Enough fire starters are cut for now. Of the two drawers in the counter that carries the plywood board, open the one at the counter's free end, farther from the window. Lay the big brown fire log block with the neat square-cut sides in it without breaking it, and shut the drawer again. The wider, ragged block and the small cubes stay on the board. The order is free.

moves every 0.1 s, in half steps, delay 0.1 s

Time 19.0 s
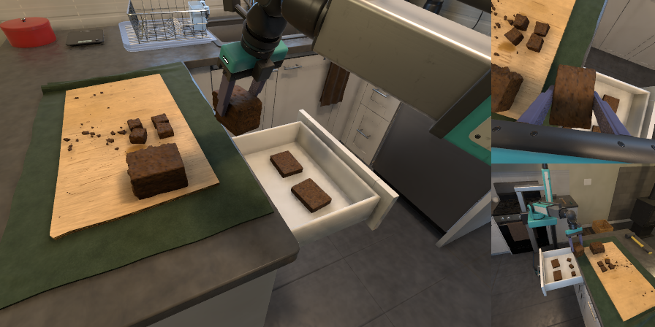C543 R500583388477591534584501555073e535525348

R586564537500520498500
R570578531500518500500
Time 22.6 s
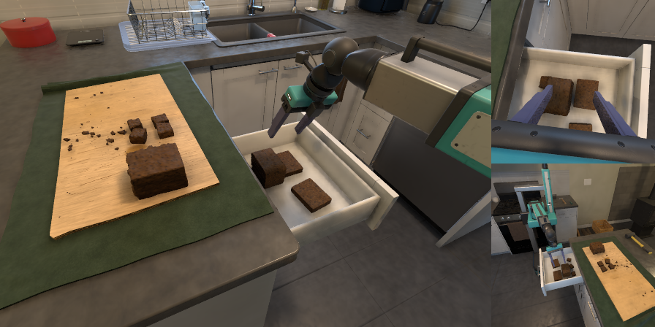C543 R534613406468591526589519541080e569550366

R583496553482498524495
R583496553482496524500
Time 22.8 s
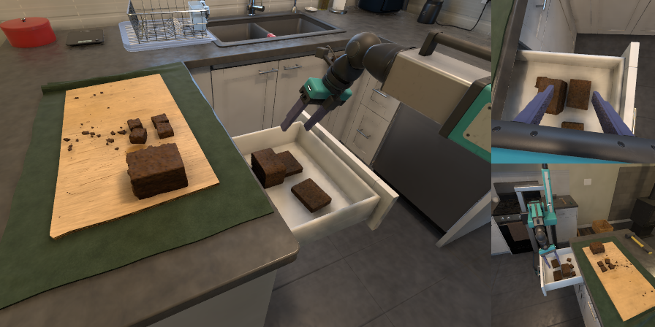C543 R543612412460589520587530540075e581550375

R583496555482496526495
R583498555482498526500
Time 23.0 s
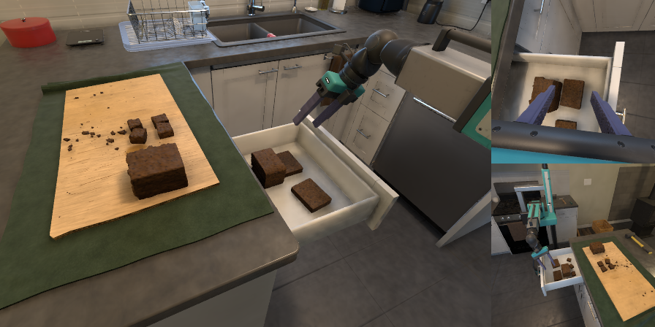C543 R552612417451586513583541539070e593552384

R585502553480498525495
R581514552480496525500
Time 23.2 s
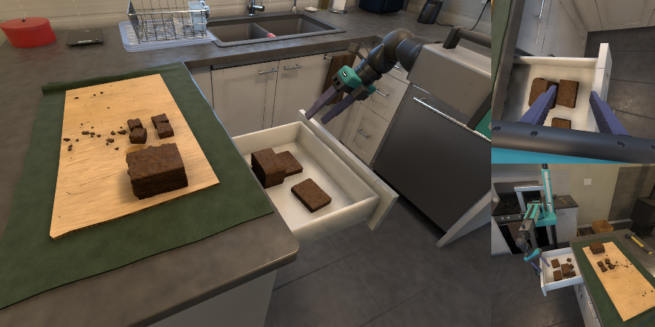C543 R561612423443582507578551536065e606554394

R575530551480496525495
R558554543482498526500
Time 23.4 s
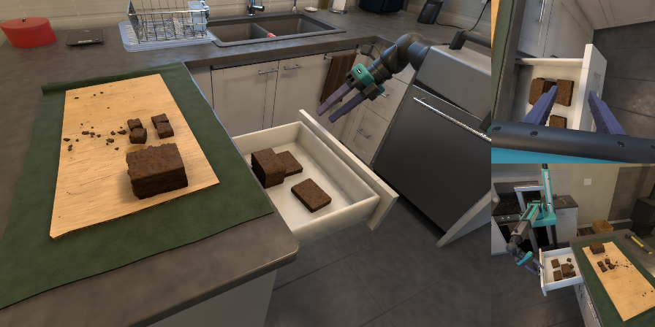C543 R569615428435576500572561533060e617560404

R536576532485498522495
R515590518487498518500
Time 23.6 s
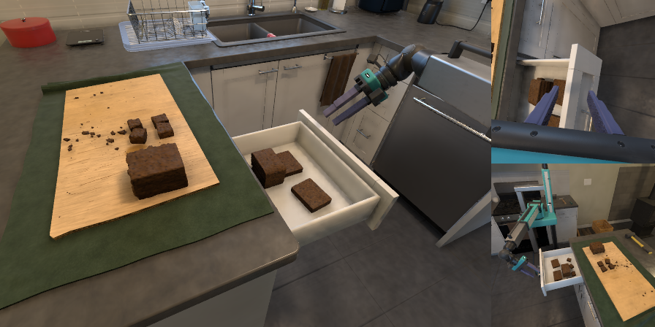C543 R573623432429570495566569530055e625571411

R501592510488498514495
R492578503491498509500
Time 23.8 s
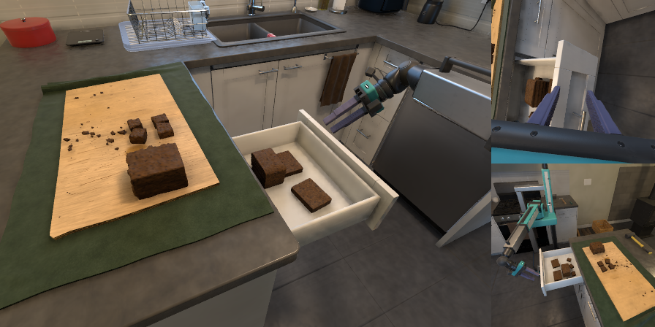C543 R574632433425566491561574527050e627582415

R482556497495500505495
R473538490
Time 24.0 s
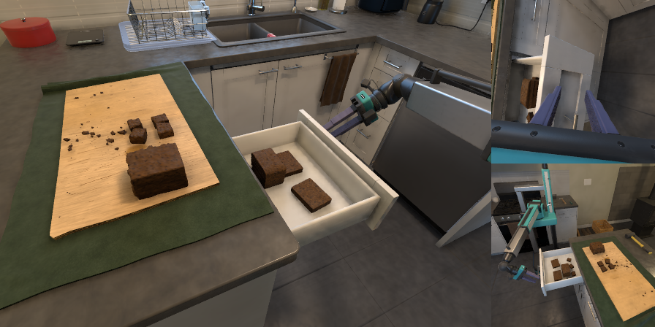C543 R572639433423563489560576526045e627589416

R469524487500500502495
R475514488
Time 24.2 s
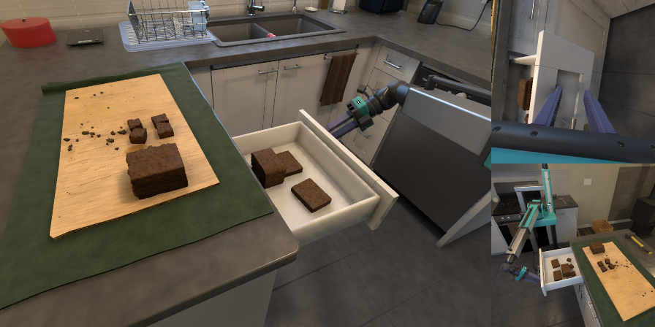C543 R569642432423563489559577526039e624592415

R486506496500500500495
hold
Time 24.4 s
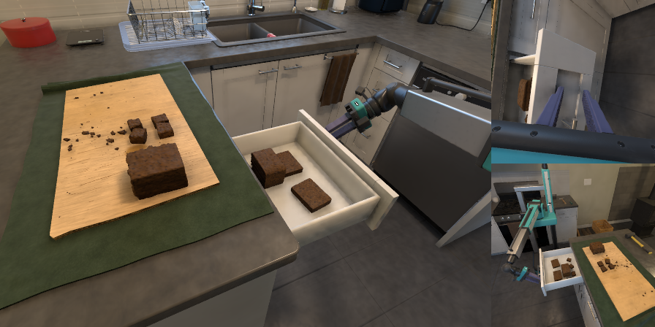C543 R568642431422562489558577525034e624592414

R490506499500500498495
hold
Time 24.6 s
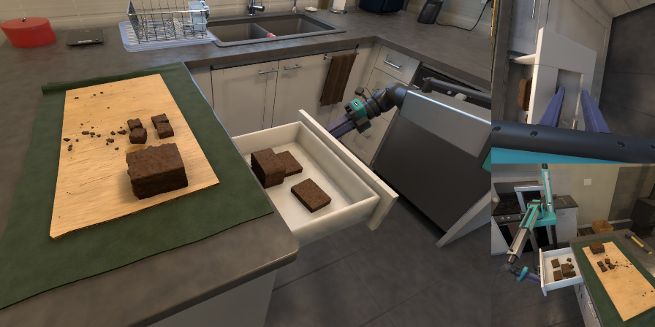C543 R568642431423562489558577526029e624592414

R494504499500500498495
hold
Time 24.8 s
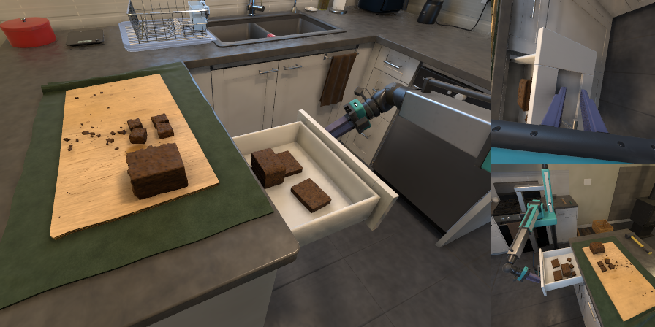C543 R568642431423562489558577526024e623593414

R498502500500500498495
hold
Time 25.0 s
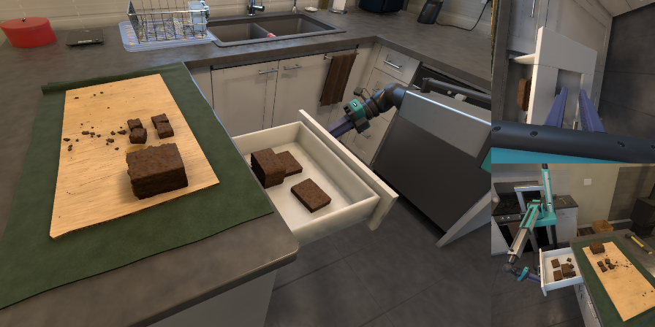C543 R567642431423563489559577526019e623593414

R500500502500502500495
hold
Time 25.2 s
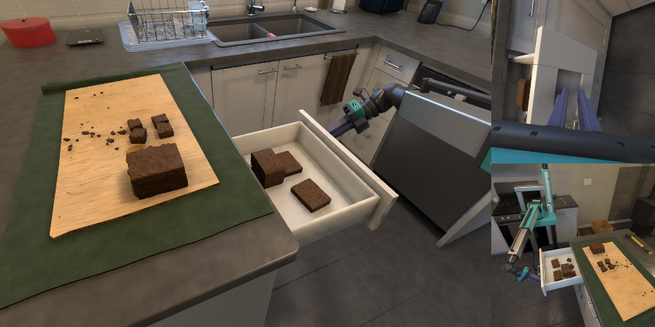C543 R567643431423563489559577525014e623593414

R500498500500500500496
hold
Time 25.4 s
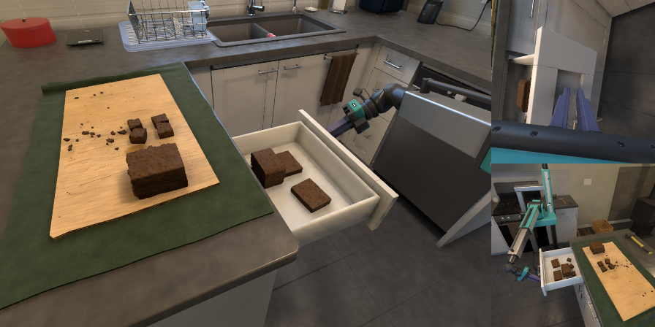C543 R567642431423563489559577525010e623593414

R502500500500500500497
hold
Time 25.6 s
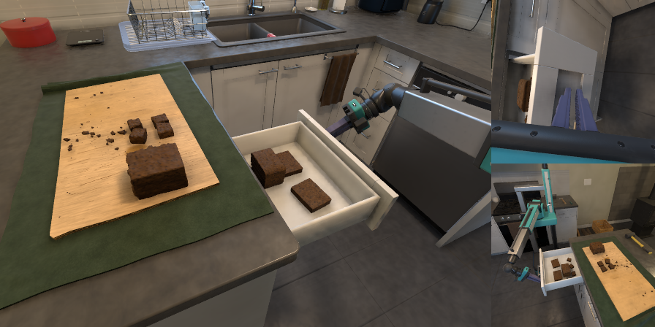C543 R567642431423563489559577525004e623592414

R498500500500500500495
R485500494
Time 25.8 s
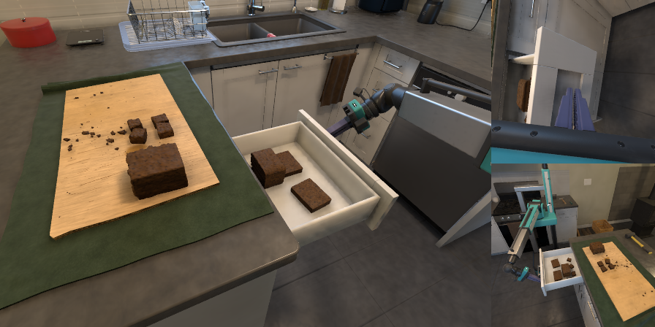C543 R567642431423563489559577525000e623593414

R469500487
R451500479
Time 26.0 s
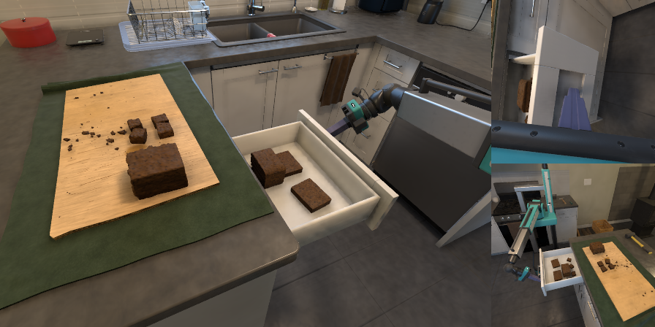C543 R565642430423563490559576525000e621592413

R426500467
R401500457
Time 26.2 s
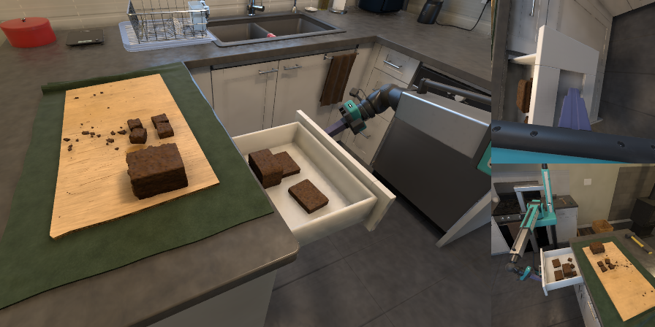C543 R560642428423563490560576525000e616592411

R392500454
R388500451
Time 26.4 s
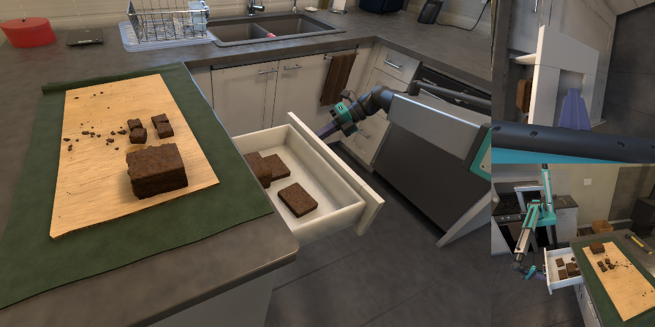C543 R550642423424564490560576525000e607592407

R386500451
R386500451
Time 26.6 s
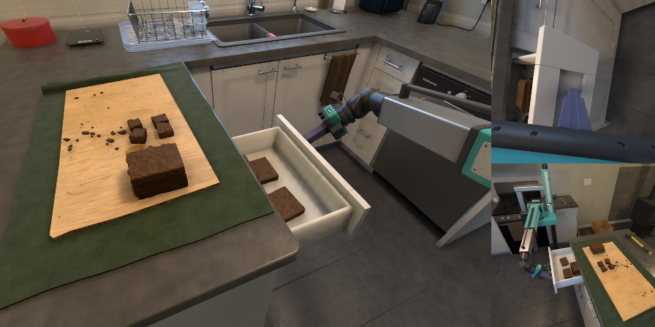C543 R539642419424564490560576525000e598592402

R388500451
R388500451
